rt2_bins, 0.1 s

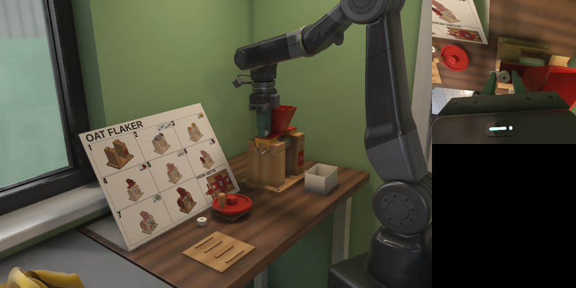R 508 80 184, -1 0 -100, 57 -82 0, 33. Base. Camera -449 699 503, 86 -41 -30, -44 -90 -5

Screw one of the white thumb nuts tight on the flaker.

0 128 127 128 128 128 171 177 128 128 128
